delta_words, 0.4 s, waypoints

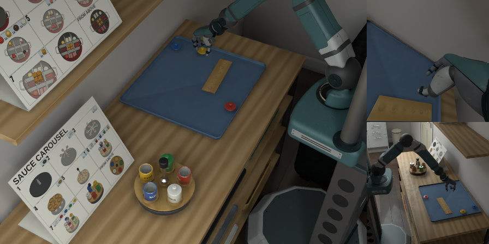R 79 1327 1664, 0 100 -1, -73 1 68, 24, tips 16 20 125, 15 73 126, 7 43 74. Base. Camera 1473, 0 73 69, 100 0 0

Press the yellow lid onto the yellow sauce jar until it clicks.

R right 12 down 57 away 141 tipaway 1 cw 9 open 1t500500500i500500500m500500499 B500500500
